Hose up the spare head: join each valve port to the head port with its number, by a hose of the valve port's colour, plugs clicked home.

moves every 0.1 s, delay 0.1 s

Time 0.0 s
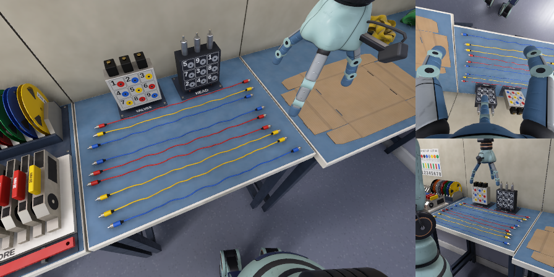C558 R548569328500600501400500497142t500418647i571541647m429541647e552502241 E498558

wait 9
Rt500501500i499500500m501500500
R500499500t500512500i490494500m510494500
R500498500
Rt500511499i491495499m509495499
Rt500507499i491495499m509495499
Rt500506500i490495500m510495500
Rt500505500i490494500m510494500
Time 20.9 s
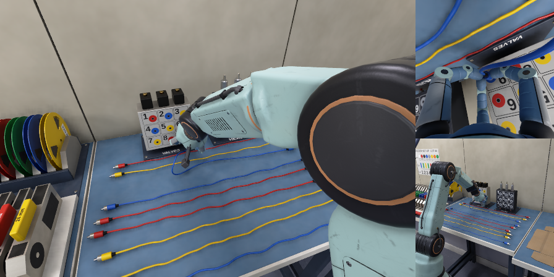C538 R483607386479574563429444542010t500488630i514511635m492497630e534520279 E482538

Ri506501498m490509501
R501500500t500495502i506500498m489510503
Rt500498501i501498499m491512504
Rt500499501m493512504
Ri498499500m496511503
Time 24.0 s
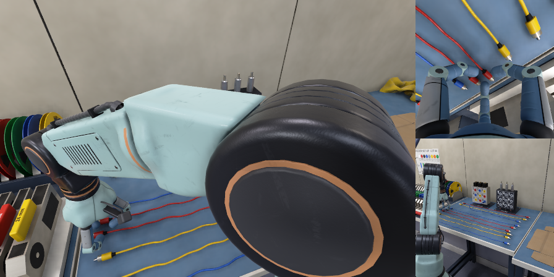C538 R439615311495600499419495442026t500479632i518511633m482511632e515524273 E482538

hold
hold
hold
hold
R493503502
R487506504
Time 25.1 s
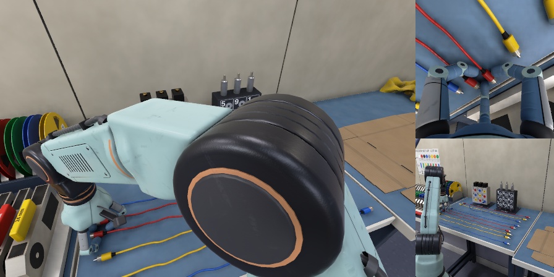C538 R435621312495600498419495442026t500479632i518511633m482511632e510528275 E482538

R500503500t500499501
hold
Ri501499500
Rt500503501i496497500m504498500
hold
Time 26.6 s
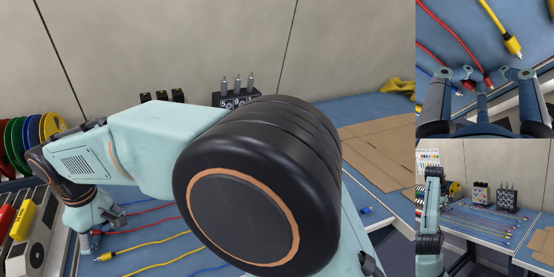C538 R435622312495600498419495442007t500490627i509511629m491498627e510528275 E482538

Rt500514491i477481478m522495483
Rt500511493i480483482m519497487
R500493500t500509496i484485487m516499491
R500482501500501500500t500507497i487486489m514500493
R506475508501507502500t500504499i490488493m510503497
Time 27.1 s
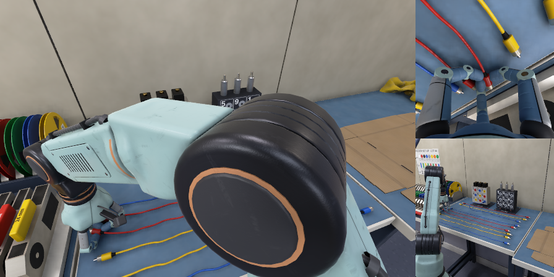C538 R435618313495600498419495442008t500489630i509512632m490497629e511527275 E482538

R515476519503516504500t500503498i492489493m509503497
R521480529503523506500t500503499i493490494m508504498
R523485533503527507500m507504498
R524489534504528507500
R525491533505528507500t500505498i490490492m509503497
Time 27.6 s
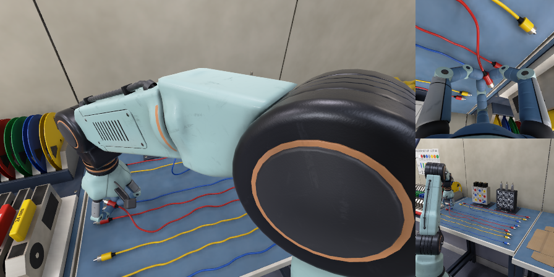C538 R446608328485599508403487481009t500488631i511511634m490498630e522521273 E482538

R524491534505528507500
R524493534504528507500
R524495533504528507500
R524497533504528507500
R524499534504528507500
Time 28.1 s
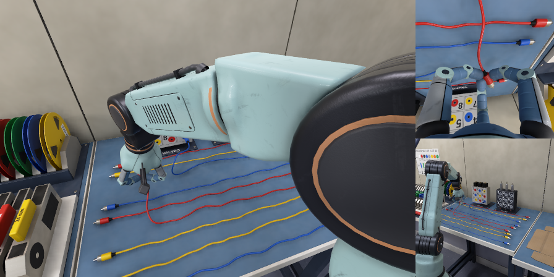C538 R458605345480595524407474526009t500489631i511511634m490498630e529519272 E482538

R524501534504528507500
R523502534505527507500t500504498i491490493m508503497
R522503535505527507500
R517506534503524506500
R509511533502516504500
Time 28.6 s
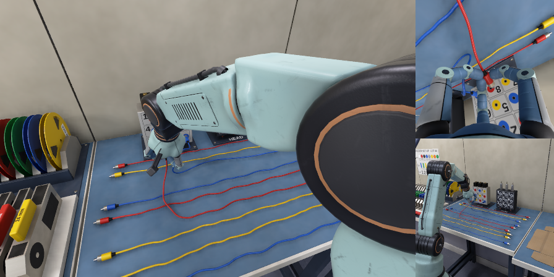C538 R470605365484590540437459566009t500489631i511511634m490499631e531519275 E482538

R502513528502509502500
R497512519
R497508511
R498504506
R499502502
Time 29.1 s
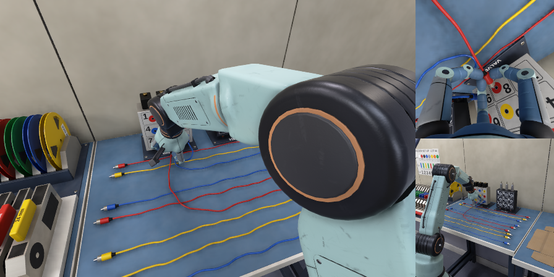C538 R471611376486589543446457572009t500489631i511511634m490499631e527524282 E482538

hold
R500500500
hold
hold
hold
R498500504500503502500
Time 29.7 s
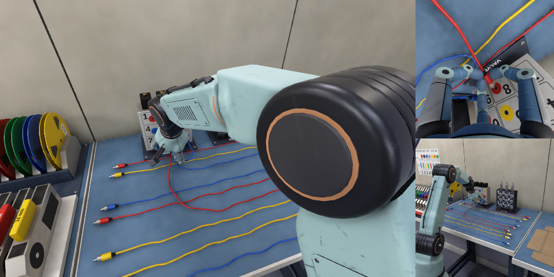C538 R471611376486589543446457572009t500489631i511511634m490499631e527524283 E482538

R497501508501506503500
R497501509501505503500
R498500506
R499500505
R499500504
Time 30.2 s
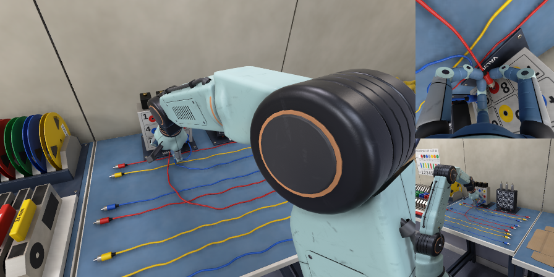C538 R470611379485588545452454575009t500489631i512511635m490499631e526526285 E482538

R500498503502498499500
R501497503504497499500
R501496502505496499500
R501495501506495498500
R502495501506494498500
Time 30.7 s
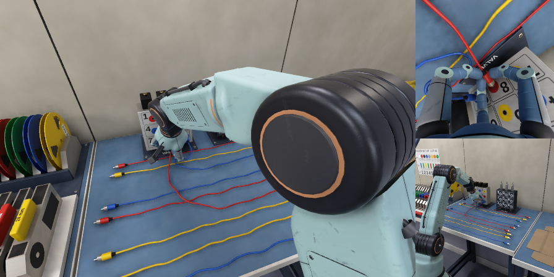C538 R470611380485586549448451570009t500488632i512509635m491498631e527525283 E482538

R502495501507494498500
R502495502507494497500
R502494502508493497500
R502494502508492498500
R502494502508493498500
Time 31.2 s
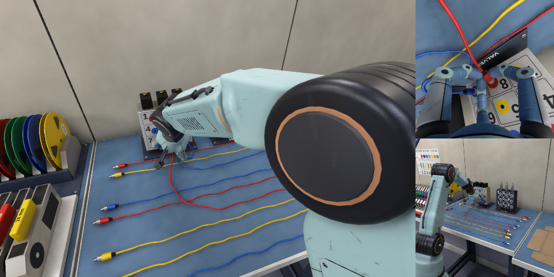C538 R471609380483581557439446558009t500487632i513509635m490498631e528523281 E482538

R502496502509493497500
R502496502509493497500
R501497502505495498500
R499498502502498500500
hold
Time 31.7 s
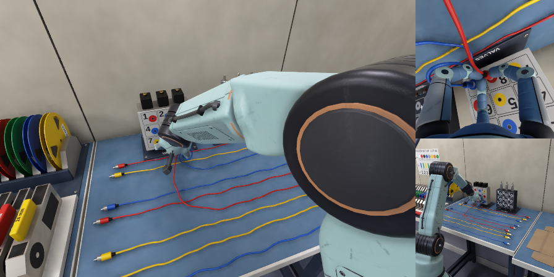C538 R472608381480574565430443543009t500488631i513508635m491498631e530521278 E482538

hold
R500498502
R500498503t500510494i481488485m515499490
R501499503t500517488i473484473m523494480
R501499503t500521484i468482465m527492473
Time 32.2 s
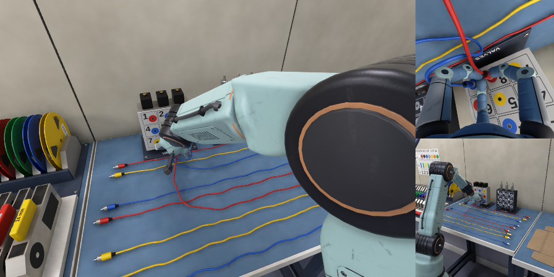C538 R473607381479573565430442542009t500488631i514508635m491498631e531520278 E482538

Ri468481465
hold
hold
R501498503499500500500
R500498503498500499500
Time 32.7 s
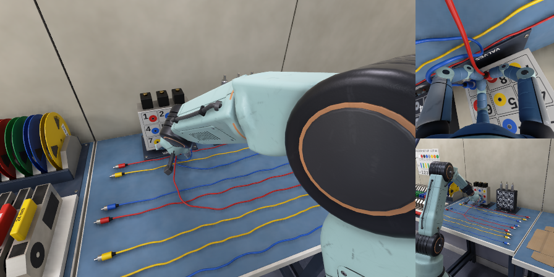C538 R473608381479573565430443542007t500490630i513509635m492497630e531520278 E482538

R499499506498501499500
R498499510
R498499512
R498499514
R498500513
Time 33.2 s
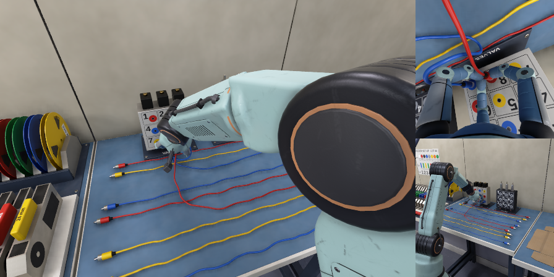C538 R472607382480575563429444544007t500490630i513509635m492497630e530521280 E482538

R498499513
R498499513
hold
R500500507
R502500503
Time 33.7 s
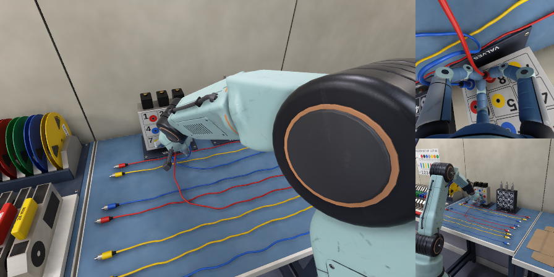C538 R472607383480575563429445544007t500489630i513508634m493496630e530522281 E482538

R503500501
R503499500
hold
hold
Ri470480466m525492474
Rt500512491i476483476m518495483
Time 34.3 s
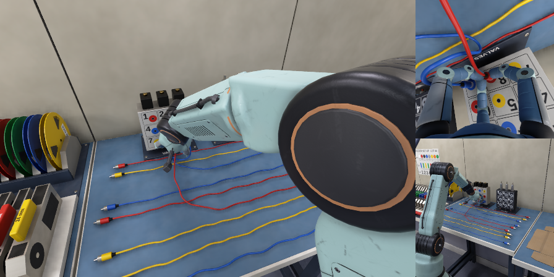C538 R472607382480575563429444544007t500490630i512510635m493497630e530521279 E482538

Rt500499499i492492491m503504496
Rt500490503i504500498m490511502
Rt500488503i506501498m489512503
Ri506501498m489513504
Ri505500498m488511504
Ri502500499m488512504
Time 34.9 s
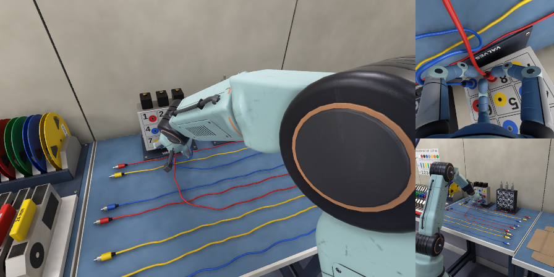C538 R473607382480575563430444544022t500478633i519511632m487504629e530521279 E482538

Ri499500500m488513505
Rm488514506
Rm488514507
R499499503m488515507
R499499503t500500499m487515507
